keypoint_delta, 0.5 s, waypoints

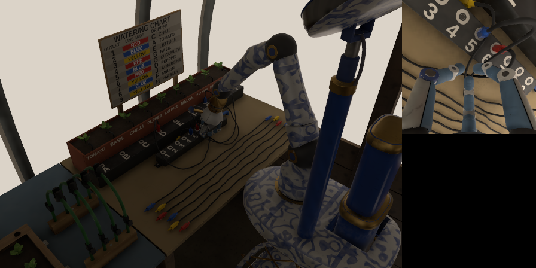R 6 970 1249, -25 95 17, 54 0 84, 17, tips 0 -17 146, 14 8 146, -14 8 146. Base. Camera 1037, -1 62 79, 100 1 0

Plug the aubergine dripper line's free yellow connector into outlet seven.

R499530505492497501490497502t500501501i501500501m500501501 B500500500
